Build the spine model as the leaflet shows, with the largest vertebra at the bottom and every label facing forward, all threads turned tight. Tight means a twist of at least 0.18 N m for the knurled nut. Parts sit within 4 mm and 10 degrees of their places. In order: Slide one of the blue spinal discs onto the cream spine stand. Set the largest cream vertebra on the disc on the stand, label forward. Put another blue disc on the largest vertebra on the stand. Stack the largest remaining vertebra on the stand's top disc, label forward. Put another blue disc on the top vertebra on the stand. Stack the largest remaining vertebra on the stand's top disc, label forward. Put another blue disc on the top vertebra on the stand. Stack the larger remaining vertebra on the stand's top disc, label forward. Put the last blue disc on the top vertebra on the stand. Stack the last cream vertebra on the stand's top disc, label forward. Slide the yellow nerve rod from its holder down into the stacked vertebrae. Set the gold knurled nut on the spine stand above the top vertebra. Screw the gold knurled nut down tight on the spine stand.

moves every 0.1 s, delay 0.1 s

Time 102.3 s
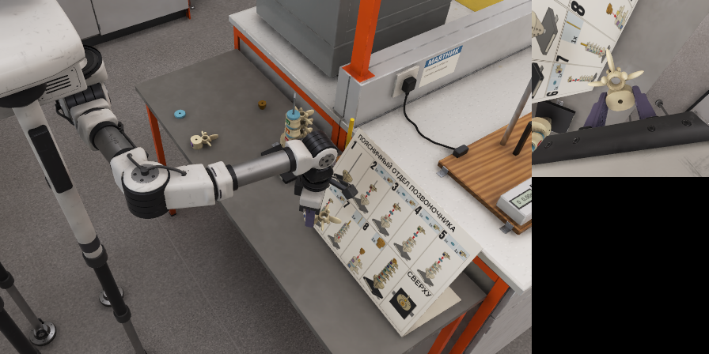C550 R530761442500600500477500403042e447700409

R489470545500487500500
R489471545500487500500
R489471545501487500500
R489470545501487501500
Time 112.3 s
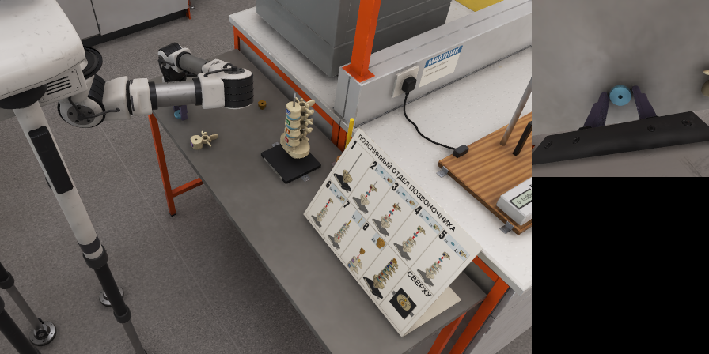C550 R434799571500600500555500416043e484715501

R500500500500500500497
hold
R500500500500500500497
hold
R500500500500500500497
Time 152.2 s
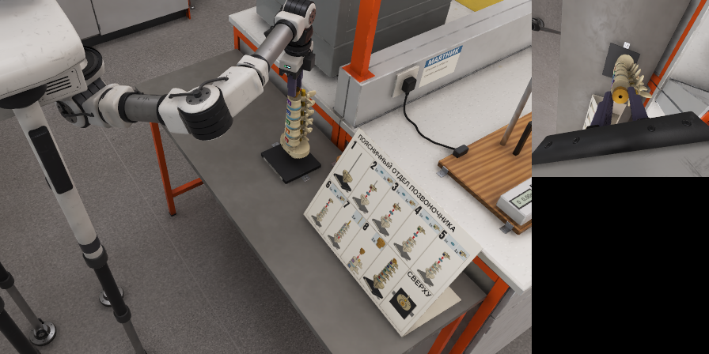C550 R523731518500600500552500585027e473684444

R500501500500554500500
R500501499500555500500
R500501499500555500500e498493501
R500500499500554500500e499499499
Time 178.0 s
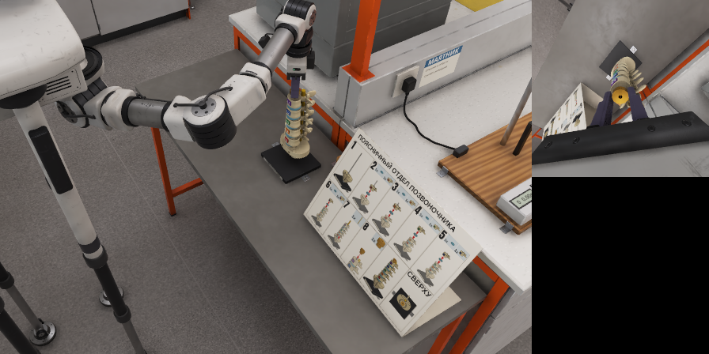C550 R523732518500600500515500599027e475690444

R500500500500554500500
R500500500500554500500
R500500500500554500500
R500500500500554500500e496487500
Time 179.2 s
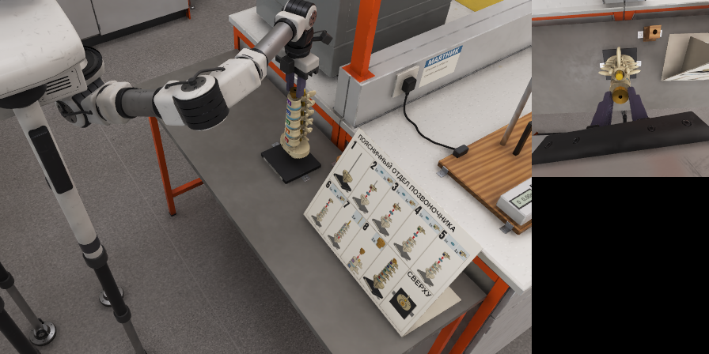C550 R523733518500600500559500420027e471678444

R500499500500555500500
R500499500500554500500e498496500
R500499500500554500500e500501500
R500499500500554500500e501504499
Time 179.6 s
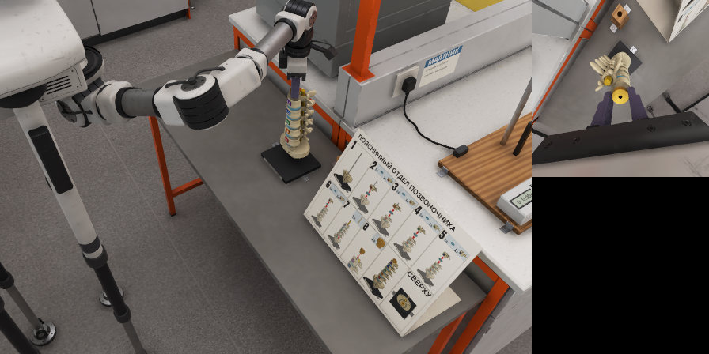C550 R523733518500600500485500401027e471678444

R500499500500555500500
R500499501500555500500e500501500
R500499501500554500500
R500499501500554500500e498496500
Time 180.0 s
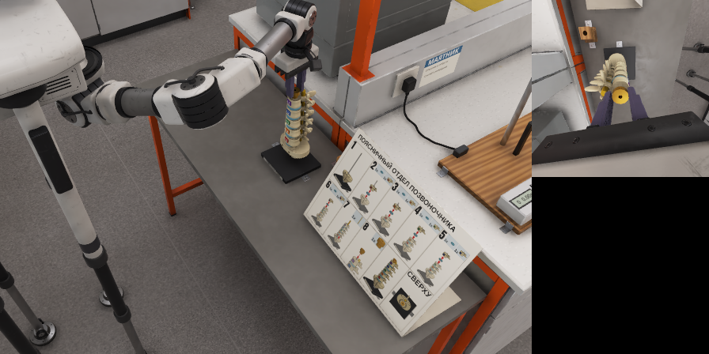C550 R523733518500600500419500441027e471678444

R500499500500554500500
R500499500500551500500
R500499500500533500500
hold
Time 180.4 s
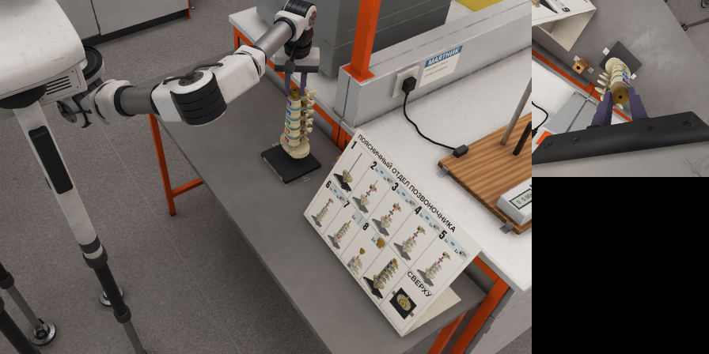C550 R523733518500600500401500513027e470675445

R500499501500502500500
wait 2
R500499500500500500510
R500499500500500500509
hold
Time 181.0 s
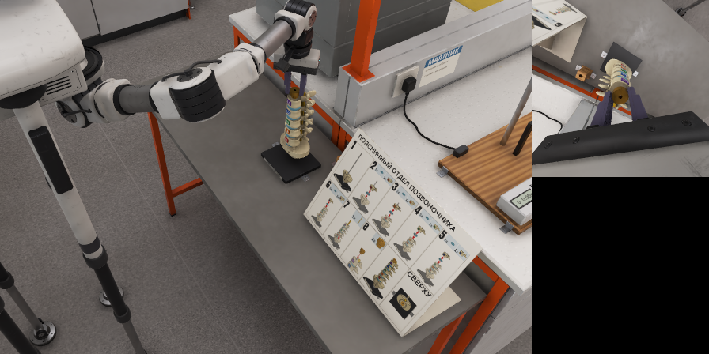C550 R523733518500600500403500525027e470674445

hold
hold
hold
R500500500500496500500
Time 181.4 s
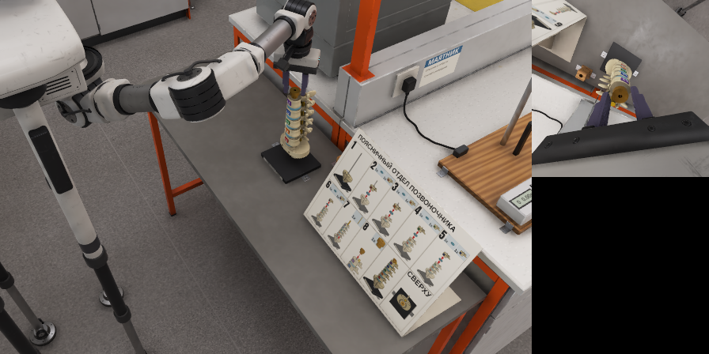C550 R523732518500600500403500525036e470674445

R500500500500478500500
R500501500500458500500
R500501500500448500500
R500500500500446500500
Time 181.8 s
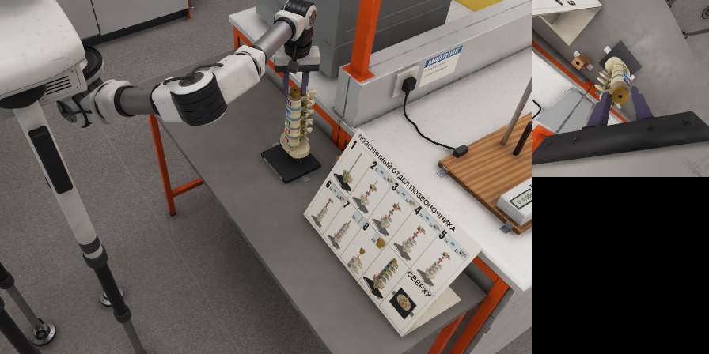C550 R523732518500600500401500485036e471676445

R500500500500446500500
R500500500500446500500
R500500500500446500500
R500500500500446500500e504515498
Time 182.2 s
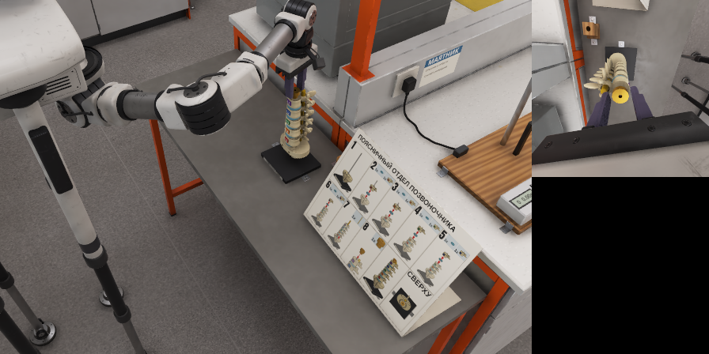C550 R523732518500600500441500420036e472681444

R500500500500446500500
R500501500500445500500
R500500500500445499500
R500500501500446500500
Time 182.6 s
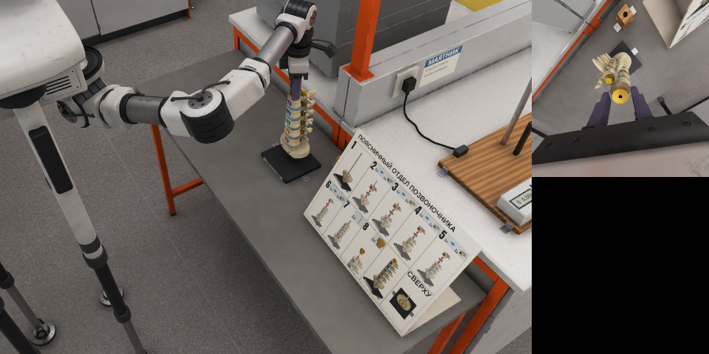C550 R523733518500600500515500401036e474687444

R500500500500446500500
R500500500500446500500
R500500500500446500500
R500500500500446500500e499496500
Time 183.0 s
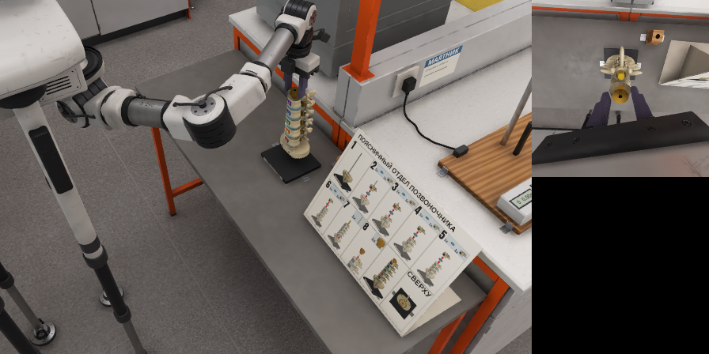C550 R523732518500600500580500441036e475690444

R500501500500446500500
R500500500500446500500
R500500501500445500500
R500500500500445500500e500497501
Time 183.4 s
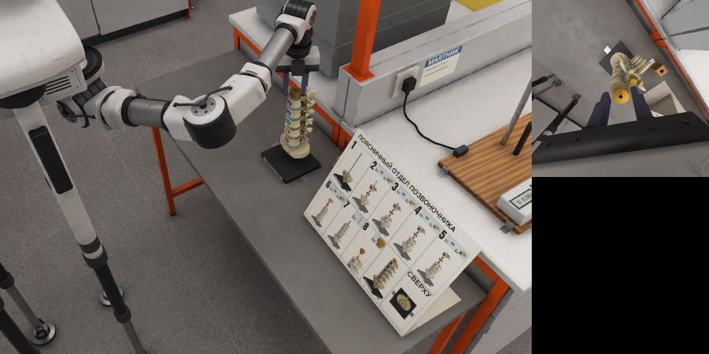C550 R523732518500600500599500515036e475690444

R500500500500446500500e498492500
R500499500500446500500
R500500500500446500500
R500500500500446500500
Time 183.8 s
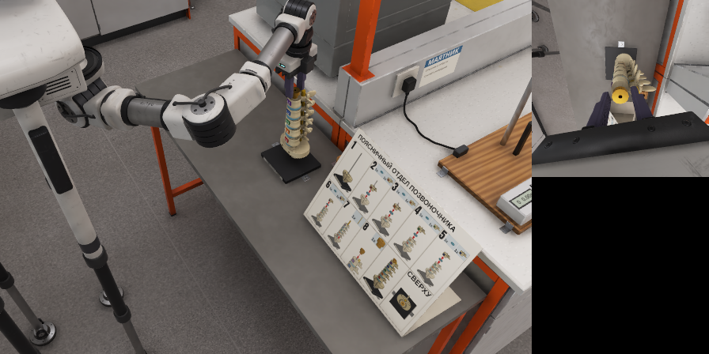C550 R523732518500600500559500581036e475690444

R500500500500446500500e498495499
R500500500500445500500
R500500500500446500500
R500500500500449500500
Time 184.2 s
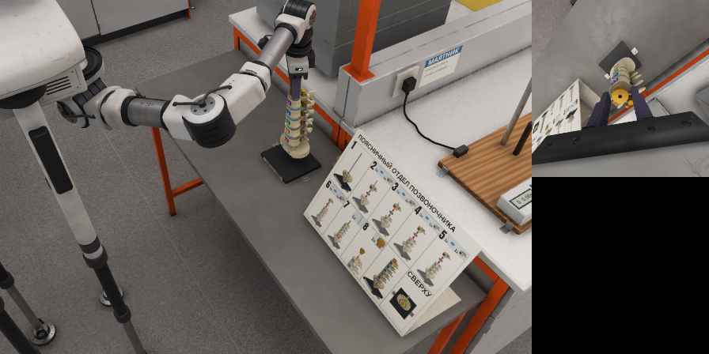C550 R523732518500600500485500599036e475690444

R500500500500467500500
R500500500
hold
R500500500500500500493
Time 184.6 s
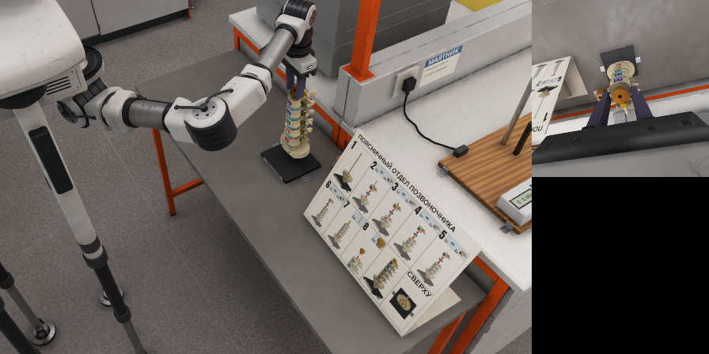C550 R523732518500600500448500586036e475692444

hold
hold
R500500500500501500493
R500500500500501500493
hold
